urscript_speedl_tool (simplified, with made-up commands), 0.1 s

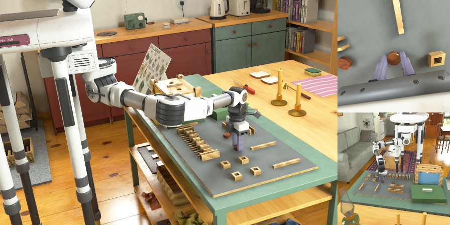R 233 774 1427, 0 100 0, 34 0 -94, 30. Base. Camera 807, -3 39 92, 100 7 0

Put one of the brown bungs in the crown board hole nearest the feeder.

speedl(in_tool([0.002, -0.001, -0.037, 0.00, 0.00, 0.00]), a=5)
rq_move(208)
set_base([0.000, 0.000, 0.00])
